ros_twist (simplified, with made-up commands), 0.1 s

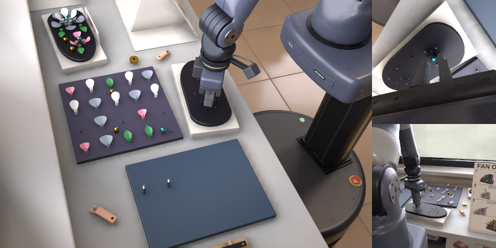R 436 10 61, -3 -4 -100, 61 79 -5, 17. Base. Camera 863 580 815, -35 -53 -77, -88 47 7

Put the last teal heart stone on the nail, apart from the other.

twist: {linear: {x: 0.081, y: 0.009, z: 0.033}, angular: {x: 0.04, y: 0.01, z: 0.13}}
gripper: {position: 0.017}
cmd_vel: {linear: {x: 0.000, y: 0.000}, angular: {z: 0.00}}
